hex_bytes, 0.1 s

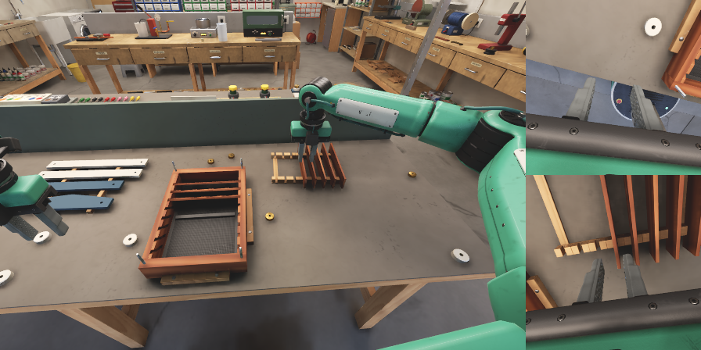R 140 433 560, 1 100 1, 100 -1 -1, 25. L -422 365 240, 1 100 0, 98 -1 17, 45. Base. Head -10 42. Camera 543, 0 67 74, 100 0 0

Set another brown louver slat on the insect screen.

80C8078B7800800800C63800800800800800800974800800800800800
